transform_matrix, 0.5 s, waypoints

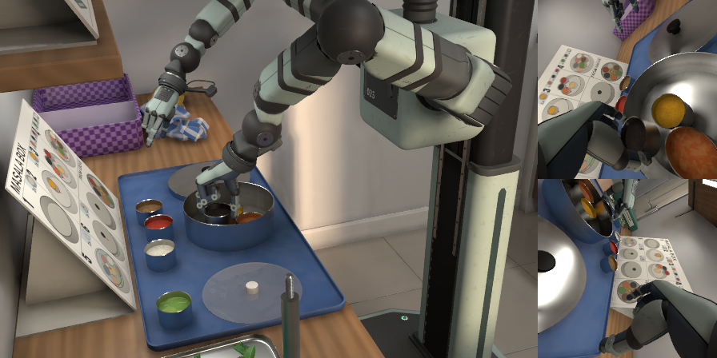R 548 -281 117, 33 -5 -94, 52 84 14, 48, tips 12 -2 105, 13 80 105, 5 37 62, -9 34 55. L 485 33 77, 6 9 -99, -80 60 1, 35, tips 13 -6 105, 13 -70 105, 5 -37 52, -8 -36 47. Base. Camera 690 1056 655, -26 -86 -44, -95 31 -4
right matrix: -0.788 0.519 0.331 0.548 0.534 0.844 -0.052 -0.281 -0.307 0.136 -0.942 0.117; gripper: 0.048; thumb: 0.012 -0.002 0.105; index: 0.013 0.080 0.105; middle: 0.005 0.037 0.062; ring: -0.009 0.034 0.055
left matrix: -0.598 -0.799 0.062 0.485 -0.794 0.601 0.092 0.033 -0.111 0.006 -0.994 0.077; gripper: 0.035; thumb: 0.013 -0.006 0.105; index: 0.013 -0.070 0.105; middle: 0.005 -0.037 0.052; ring: -0.008 -0.036 0.047
base: 0.000 0.000 0.000

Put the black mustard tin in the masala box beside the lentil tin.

right matrix: -0.788 0.519 0.331 0.548 0.534 0.844 -0.053 -0.281 -0.307 0.135 -0.942 0.117; gripper: 0.047; middle: 0.005 0.036 0.062; ring: -0.009 0.034 0.056
left matrix: -0.597 -0.799 0.063 0.481 -0.794 0.601 0.092 0.034 -0.111 0.005 -0.994 0.046; gripper: 0.019; thumb: 0.013 -0.019 0.104; index: 0.014 -0.059 0.104; ring: -0.008 -0.036 0.046
